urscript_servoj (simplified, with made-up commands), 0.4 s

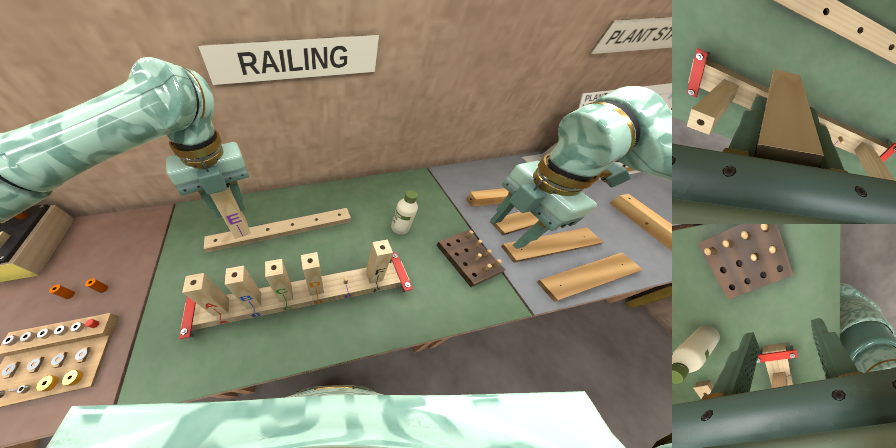R joints 94 73 -89 119 -126 109 86, 391 -347 1055, 0 0 -100, -97 -25 0, 53. L joints 83 44 -72 108 131 -128 132, 447 205 1074, 0 1 -100, 41 -91 -1, 35. Torso joints 387. Base. Head -1 52. Camera 125 -2 1418, 62 -1 -78, -2 -100 0
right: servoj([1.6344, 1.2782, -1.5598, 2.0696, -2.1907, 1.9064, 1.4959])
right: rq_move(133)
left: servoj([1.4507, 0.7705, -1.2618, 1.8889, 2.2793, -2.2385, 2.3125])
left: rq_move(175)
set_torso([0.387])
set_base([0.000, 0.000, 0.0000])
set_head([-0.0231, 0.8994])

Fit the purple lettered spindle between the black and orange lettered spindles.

right: servoj([1.6332, 1.2789, -1.5597, 2.0692, -2.1899, 1.9044, 1.4959])
left: servoj([1.5911, 0.5290, -1.3463, 1.8682, 2.3747, -2.2314, 2.4669])
left: rq_move(255)
set_base([0.000, 0.000, -0.0002])
